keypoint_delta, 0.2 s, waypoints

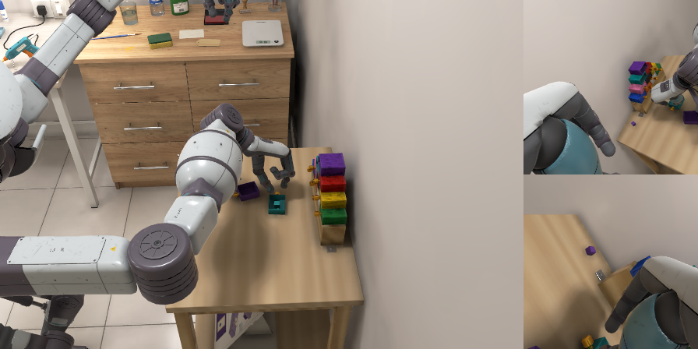R 36 979 987, 17 94 -29, 94 -7 34, 8, tips 21 38 153, 23 78 155, 8 54 93. L -119 625 1298, 0 100 0, -84 0 55, 12, tips 21 -36 153, 23 -81 155, 9 -54 93. Base. Camera 1834, 0 69 72, 100 1 0

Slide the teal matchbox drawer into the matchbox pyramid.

R510507521488492480482492464t500500500i500500500m500500500 L500501500498500503505499498t500500500i500500500m500500499 B500500499
